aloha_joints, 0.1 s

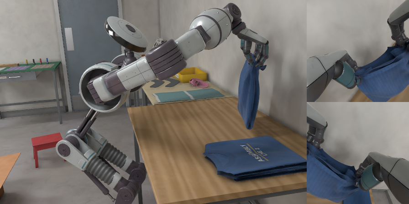R joints 151 37 -86 98 79 -86 60, 797 -74 369, 4 1 -100, 100 3 4, 0, tips 22 45 153, 30 64 155, 8 62 155. L joints 145 41 -76 100 -106 93 -122, 789 130 368, 4 0 -100, -100 -2 -4, 0, tips 23 -46 153, 31 -67 155, 3 -60 154. Torso joints 273. Base. Camera 679 -1487 608, -24 93 -28, 97 24 -5
[2.525, 0.719, -1.331, 1.752, -1.845, 1.623, -2.128, 0.00, 0.023, -0.046, 0.153, 0.031, -0.067, 0.155, 0.003, -0.060, 0.154, 2.644, 0.643, -1.496, 1.713, 1.371, -1.501, 1.047, 0.00, 0.022, 0.045, 0.153, 0.030, 0.064, 0.155, 0.008, 0.062, 0.155, 0.273, 0.000, 0.000, 0.000]

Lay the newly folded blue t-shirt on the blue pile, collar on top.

[2.528, 0.675, -1.343, 1.718, -1.870, 1.634, -2.090, 0.00, 0.026, -0.082, 0.136, 0.028, -0.041, 0.143, 0.007, -0.049, 0.148, 2.624, 0.658, -1.485, 1.668, 1.373, -1.471, 0.965, 0.00, 0.026, 0.082, 0.136, 0.028, 0.041, 0.143, 0.007, 0.048, 0.147, 0.273, 0.000, 0.000, 0.000]
